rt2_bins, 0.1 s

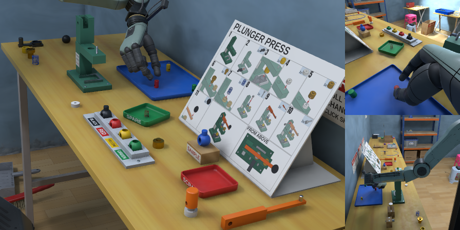R 454 -493 49, 9 -58 -81, -99 -16 1, 10, tips 19 36 149, 21 77 150, 8 52 90, -13 48 79. Camera -740 -1565 623, 71 58 -40, 65 -75 6

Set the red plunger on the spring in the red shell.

0 128 127 124 128 128 128 234 128 128 128 128 128 128 128 128 128 128 128 128
